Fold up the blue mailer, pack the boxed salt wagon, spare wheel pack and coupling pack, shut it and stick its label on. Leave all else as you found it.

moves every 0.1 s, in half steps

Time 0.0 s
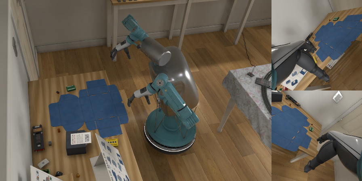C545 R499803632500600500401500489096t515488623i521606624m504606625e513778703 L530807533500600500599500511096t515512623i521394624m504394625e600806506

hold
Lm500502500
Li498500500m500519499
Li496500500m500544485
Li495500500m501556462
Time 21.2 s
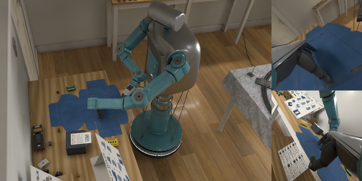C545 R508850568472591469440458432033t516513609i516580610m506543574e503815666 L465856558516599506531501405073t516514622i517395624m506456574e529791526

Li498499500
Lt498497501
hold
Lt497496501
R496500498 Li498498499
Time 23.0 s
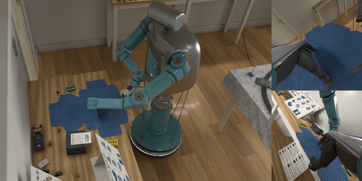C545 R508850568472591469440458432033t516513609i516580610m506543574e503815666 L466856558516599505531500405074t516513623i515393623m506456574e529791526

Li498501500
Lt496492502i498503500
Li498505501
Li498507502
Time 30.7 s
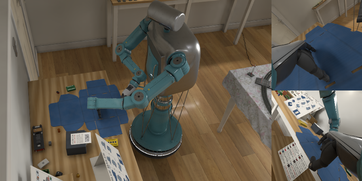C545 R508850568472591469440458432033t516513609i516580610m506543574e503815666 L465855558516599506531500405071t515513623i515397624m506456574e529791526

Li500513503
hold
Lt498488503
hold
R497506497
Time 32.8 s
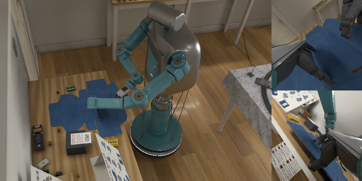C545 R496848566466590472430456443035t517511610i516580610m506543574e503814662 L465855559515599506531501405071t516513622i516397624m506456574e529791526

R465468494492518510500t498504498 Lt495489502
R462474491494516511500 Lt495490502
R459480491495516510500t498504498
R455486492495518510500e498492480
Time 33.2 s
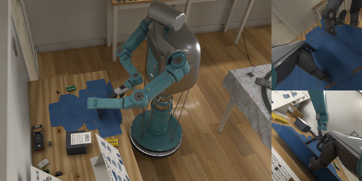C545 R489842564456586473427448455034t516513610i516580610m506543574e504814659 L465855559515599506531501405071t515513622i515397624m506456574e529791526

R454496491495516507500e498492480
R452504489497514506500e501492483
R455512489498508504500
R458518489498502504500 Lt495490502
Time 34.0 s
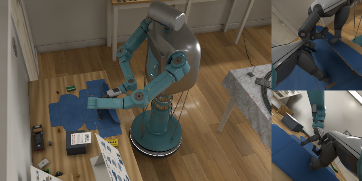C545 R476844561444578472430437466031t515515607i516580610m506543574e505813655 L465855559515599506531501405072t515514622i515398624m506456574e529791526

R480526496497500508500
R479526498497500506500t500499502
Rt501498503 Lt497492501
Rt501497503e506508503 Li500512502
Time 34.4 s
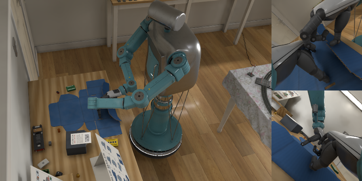C545 R475845561441575470433434467030t513516607i516580610m506543574e506813654 L465855559515599506531501405072t514514622i515398625m506456574e529791526

Rt502497504
Rt502497504 L503536494497500497500t496493501
Rt503496504
Rt503496504 Lt496493501
hold
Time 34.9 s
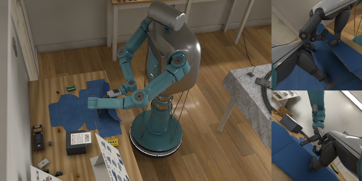C545 R475845561441575470432434467032t514515608i516580610m506543574e506814655 L465855559515599506531501405072t515514622i515398624m506456574e529792526

Rt503496505 L505536493
hold
Rt503495505
R483524499t504495505 Lt497493501
Rt504494505
hold
Li500513503
hold
Rt504493505
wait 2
Rt505493504
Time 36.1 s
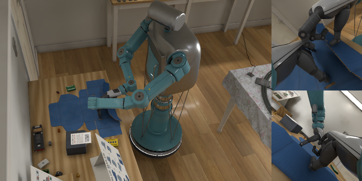C545 R475844561441575470432434467032t515514610i516580610m506543574e506814655 L465855559515599506532501405072t515514622i515397625m506456574e529792526

hold
Rt505492504
Lt498493501
Rt505492504
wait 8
Rt505492503
hold
hold
hold
hold
Li499513502
hold
hold
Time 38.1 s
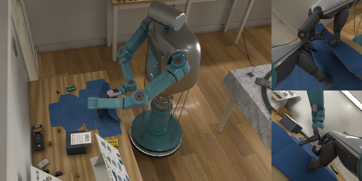C545 R475844561441575470433434467033t515513609i516580610m506543574e506814655 L465855559515599506531501405072t515514622i515397624m506456574e529792526

Li499513503
hold
Rt504493504
hold
hold
hold
hold
hold
hold
hold
hold
Rt504494504
Lt498494501
Rt504494503 Lt499494501
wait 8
Rt504494503
hold
hold
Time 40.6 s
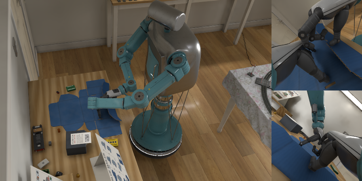C545 R475844561441575470433434467033t515514608i516580610m506543574e506814655 L465855559515599506531501405072t515514622i515397625m506456574e529792526

hold
Rt504495503
hold
hold
hold
hold
hold
hold
hold
hold
Rt504496503
hold
hold
Rt504496503
hold
hold
hold
hold
hold
hold
hold
hold
hold
hold
hold
Rt504495503
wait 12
R492516500503502497500i499501501
R496508501506502492500t502491509i500505508 L504532496
R504500502508500488500t501491509 L506516495
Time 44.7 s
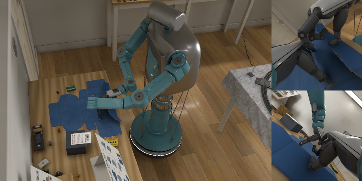C545 R475844561443578472430437466034t517513610i515582612m506543574e505814655 L465855559515599506531501405072t516514622i516397625m506456574e529791526

R515496505508500485500t499491507i500503506 L506498495
R524498508508500482500 L503486494e502486487
R532494514509500481500t499493500 L504480496t500500501
R536490540511500482500t498495500 L522484504497500506500t501503501i501496500
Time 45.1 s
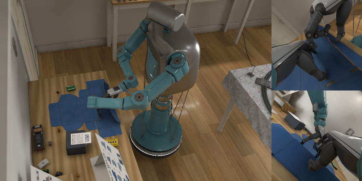C545 R480842563454586477423449462044t516505617i515585618m506543574e505814656 L466852558516599505531500405060t514508623i515409627m506456574e530790523

R539486570509500481500e488508546 L545496511495500513500t501504500i501487497
R541484584509502481500t499501501e486508556 L556500514494500517500i501486497
R540484585511502479500t500505501e492508553 L557498513494500517500
R538486587511502479500t500506500e496508552 L557498513495500515500
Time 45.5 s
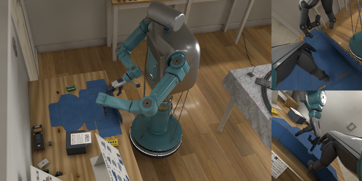C545 R489838580467593483416463460045t515504617i515585618m506543574e503815666 L476851560505600500532498405071t515512623i516396624m506456574e543790511

R537488588512502478500e497508554 L557500513495500515500
R530496589513502475500e500508554 L556502514495500515500
R523504590514504471500t500501500e501506558 L552502512496500514500
R518514591516506470500e504504561 L538514509497502508500
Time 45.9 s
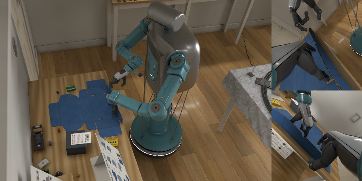C545 R495837596481598490411479459041t515508617i515585618m506543574e503817679 L486851562494600496532498405072t515512623i516395624m506456574e554789503

R514522587516506470500 L520526507
R506538573516504470500 L508530503
R500548554514504471500 L503526500
R499536528508504482500 L501526499
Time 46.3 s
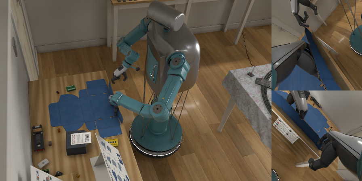C545 R499844615505600502408506462040t515509617i515585618m506543574e505818691 L490855563491600496531499405072t515512623i515395624m506456574e556791503

L501534499
R497502500501500499500 L501536499
Li500499500
Lt501498501
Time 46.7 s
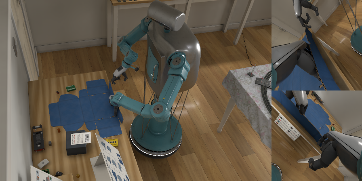C545 R499845616508600504408509462040t515509617i515585618m506543574e505818692 L490855564490599498531501405073t514514622i515395624m506456574e557791503

Lt501497501
Li501498499
Lt502496501
R496502498 Li501497499
Lt502495501
R496504498 Li501496499
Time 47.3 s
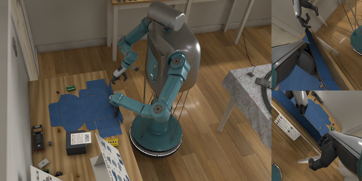C545 R499846616508600504408509462040t515509617i515585618m506543574e505818692 L490856564490599497531500405073t515514622i515395624m506456574e556791503

Lt502494501
hold
Lt502494501
Li501499500
hold
Li501500500
hold
Li501500500
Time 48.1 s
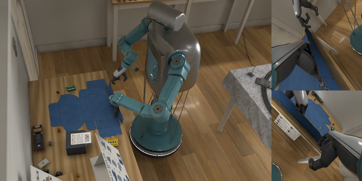C545 R499846616508600504408509462040t515509617i515585618m506543574e505818692 L490856563490599496531499405073t516513622i515394623m506456574e556791503

Li501500500
hold
Lt501494501
Li501500500
hold
hold
hold
hold
Li501501500
hold
Li500501500
hold
hold
Lt501494501
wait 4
Lt500493502i501501500
hold
hold
hold
Li502499499
Li502498499
Li502498499
Li502497498
hold
Li501496498
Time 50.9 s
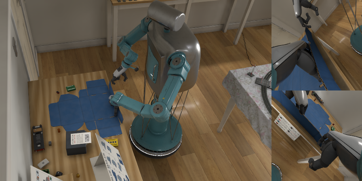C545 R499846616508600504408509462040t515509617i515585618m506543574e505818692 L490856564490599496531500405073t515514622i515395624m506456574e556791503

Li501496498
Li501496498
Lt501494501i501496498
Li501495497
hold
hold
hold
Li501495497
hold
hold
Li501495497
Li501495497
Li501495497
hold
hold
Li501494497
hold
hold
hold
Li501494497
hold
Li501494497
Li501494497
Li501494497
Li501494497
Li501494497
Li501494497
Li501494497
Li501494497
Li501494497
Li501494497
Li501494497
Li501494497
Li501494497
Li501494497
Li501494497
hold
hold
Li501494496
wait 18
R478498506 L503532500
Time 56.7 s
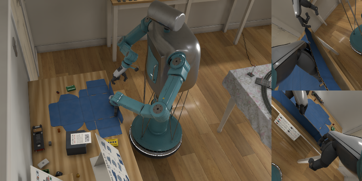C545 R499846616508600504408509462040t515509617i515585618m506543574e505818692 L490856563491599496531499405073t515513622i515392623m506456574e556791503

R460496509 L503530500
R450494505
R449494495i500501500 Li501494497
R450494483e478482490 Li501494497
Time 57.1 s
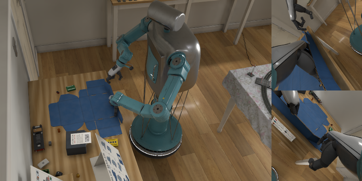C545 R490844617508600504408509462040t515509617i515584618m506543574e503815694 L490856563491599496531499405073t515513622i515392623m506456574e556791503

R452494471 Li501494497
R462494459i500502500
R474494451
R487496447i500502500
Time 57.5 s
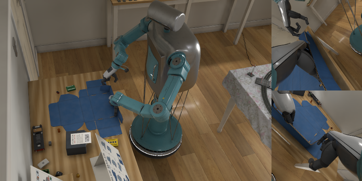C545 R482843609508600504408509463040t515509617i515585618m506543574e499813687 L490856563491599496531499405073t515513622i515392623m506456574e556791503

R500500446
R514506450
R523510454
R530512465
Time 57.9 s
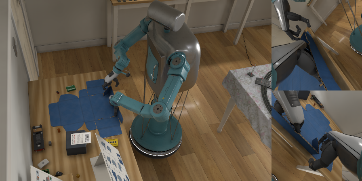C545 R486843597508600504408509463041t515509617i515586618m506543574e499814676 L490856563491599496531499405073t515513622i515392623m506456574e556791503

R534512475 Li501495497
R533510486 Li501495497
R529508493 Li501495497
R516506497i500499499 Li501495497
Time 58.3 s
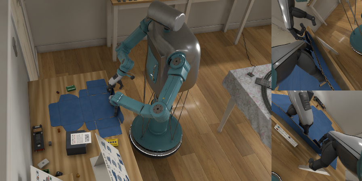C545 R493845595508600504408509463041t515509617i515587618m506543574e502816672 L490856563491599495531499405073t515513622i515392623m506456574e556791503

Li501495497
Li501495497
Ri501499500 Li501495497
Ri501498500 Li501495497
Li501495497
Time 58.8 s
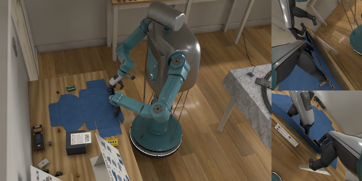C545 R493845595508600504408509463041t515509617i515586617m506543574e503816672 L490856563491599495531499405073t515513622i515392623m506456574e556791503

Li501495497
Ri500499501 Li501495497
Ri500499501 Li501495497
hold
R484498503500498500500t500505493i500499500e488492511
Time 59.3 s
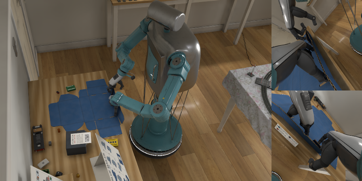C545 R493845595508600504408509463040t515509617i515585618m506543574e503816672 L490856563491599495531499405073t515513622i515392623m506456574e556791503

R461494511499494501500t500506499i500494500m500500499e478484523 Li501495497
R448490523498488504500t501512500i501486498m500500497 Li501495497
R452488536495482507500t502517501i502479496 Li501495497
R464486546495476507500t502517497i503481493m500500497 Li501495497
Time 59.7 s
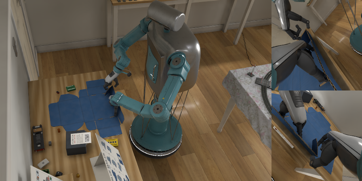C545 R484843599505600503411505455023t516520616i516573616m506543572e498813680 L490856563491599496531499405073t515513622i515392623m506456574e556791503

R475484550495472507500t501513496i502489495m500500497 Li501495497
R485474549494468508500t500507494i501496492m500500497 Li501495497
R494460544493464507500t500489495i499512496m500500504 Li501495497
R478464526494464505500t499481498i497519499 Li501495497
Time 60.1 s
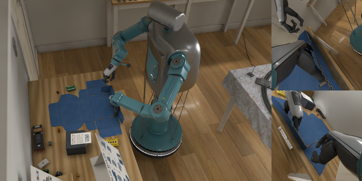C545 R481837610498600499424498435007t517531610i518563608m506543570e496808697 L490856563491599495531499405073t515513622i515392623m506456574e556791503

R436486498497466506500t499482501i497517503
R409504480497468506500t499490500i498509502 Li501495498
R401508474496470504500 Lt502495501
R401508474494470505500e474468489
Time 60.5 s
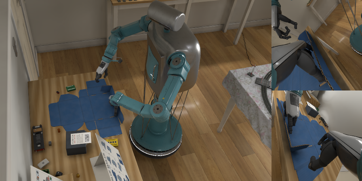C545 R465835607495600495442493419033t516514609i515580610m506543574e492801701 L490856563491599496531499405073t515512622i515392623m506456574e556791503

R404508474495470507500 Li501496498
R412516477497470506500 Li501497498
R422526482498468504500 Li501498499
R433538488501468504500
